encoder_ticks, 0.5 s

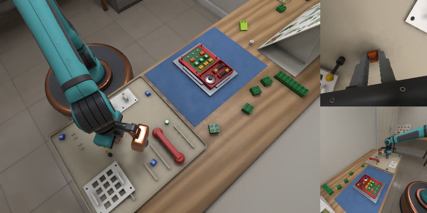R joints 23 2 112 0 66 -46, 603 -234 24, 0 0 -100, -39 92 0, 19. Camera 846 -274 646, -27 33 -91, 81 59 -3
2313,2075,3319,2046,2798,1526,19

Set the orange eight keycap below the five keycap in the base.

2313,2067,3307,2050,2815,1524,0
